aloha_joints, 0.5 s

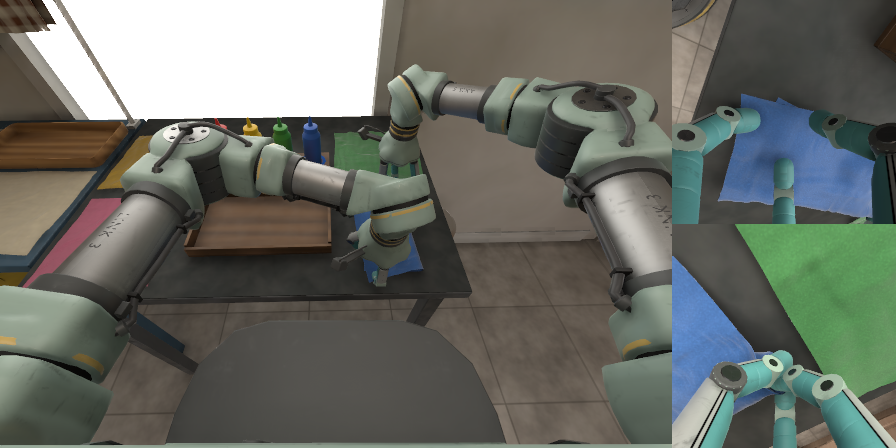R joints 95 18 -108 63 -108 88 -103, 641 -145 32, 9 -1 -100, 51 -86 5, 10, tips 0 -1 146, -13 1 140, -20 13 145. L joints 86 1 -95 108 -146 111 132, 412 -84 23, 26 0 -97, 48 87 12, 46, tips 0 31 146, 27 -15 147, -27 -16 146. Torso joints 279. Base. Head 0 50. Camera 103 -1 509, 64 0 -77, 0 -100 0
[1.494, 0.010, -1.659, 1.890, -2.552, 1.937, 2.312, 0.32, 0.000, 0.031, 0.146, 0.027, -0.015, 0.147, -0.027, -0.016, 0.146, 1.656, 0.321, -1.887, 1.097, -1.883, 1.537, -1.796, 0.07, 0.000, -0.001, 0.146, -0.013, 0.001, 0.140, -0.020, 0.013, 0.145, 0.279, 0.000, 0.000, 0.000, -0.001, 0.873]

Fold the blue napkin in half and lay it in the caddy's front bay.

[1.495, 0.024, -1.664, 1.903, -2.555, 1.935, 2.310, 0.34, 0.000, 0.031, 0.147, 0.031, -0.014, 0.147, -0.026, -0.015, 0.146, 1.656, 0.321, -1.887, 1.097, -1.883, 1.537, -1.796, 0.08, 0.000, 0.010, 0.140, -0.014, -0.008, 0.137, -0.013, 0.008, 0.141, 0.279, 0.000, 0.000, 0.000, -0.002, 0.873]
